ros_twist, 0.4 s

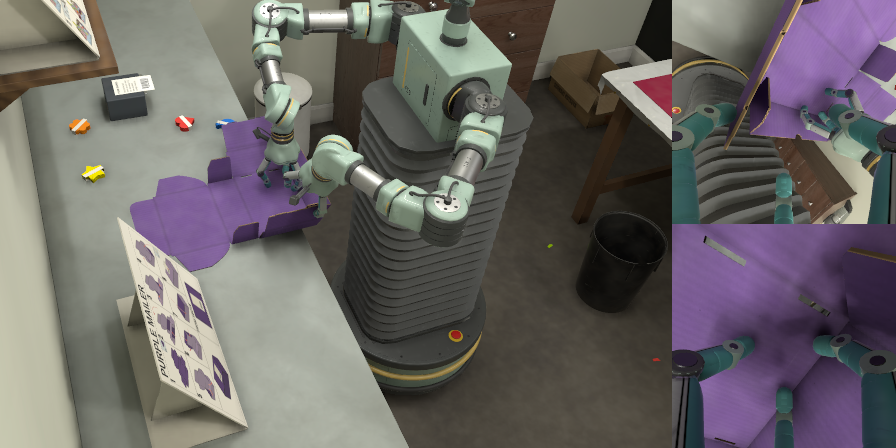R 443 -56 877, -1 0 -100, -100 0 1, 64, tips 0 -40 146, 35 20 146, -35 20 146. L 437 135 1008, 0 -50 -87, 87 -43 25, 96, tips 0 55 146, 49 -29 147, -48 -28 146. Base. Camera 933 1374 2269, -29 -63 -72, -93 36 6

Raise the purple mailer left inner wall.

right_twist: {linear: {x: 0.001, y: -0.003, z: -0.001}, angular: {x: 0.00, y: 0.00, z: 0.00}}
right_gripper: {position: 0.065}
right_thumb: {thumb_x: 0.000, thumb_y: 0.003, thumb_z: -0.001}
right_index: {index_x: 0.000, index_y: 0.000, index_z: 0.000}
right_middle: {middle_x: 0.000, middle_y: 0.000, middle_z: 0.000}
left_twist: {linear: {x: 0.006, y: -0.003, z: -0.003}, angular: {x: 0.04, y: 0.02, z: 0.00}}
left_gripper: {position: 0.093}
left_thumb: {thumb_x: 0.000, thumb_y: 0.000, thumb_z: 0.000}
left_index: {index_x: -0.002, index_y: 0.002, index_z: 0.000}
left_middle: {middle_x: 0.000, middle_y: 0.000, middle_z: 0.000}
cmd_vel: {linear: {x: 0.000, y: 0.000}, angular: {z: 0.000}}
